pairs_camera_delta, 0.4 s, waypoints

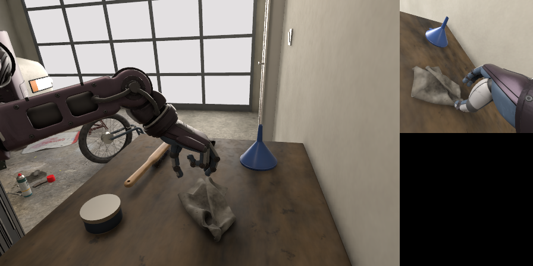R -13 76 464, 5 92 39, 99 -10 13, 43, tips 12 12 104, 20 67 105, 5 67 105, -8 33 56, -18 33 50. Camera 381, -4 -92 -40

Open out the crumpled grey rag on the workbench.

position x=+1 y=+6 z=+17 rotation rx=-0.3 ry=-8.3 rz=-3.5 grip=-27 thumb thumb_x=+0 thumb_y=+11 thumb_z=+0 index index_x=+0 index_y=-15 index_z=+0 middle middle_x=+0 middle_y=-15 middle_z=+0 ring ring_x=+0 ring_y=+0 ring_z=+0 little little_x=+0 little_y=+0 little_z=+0
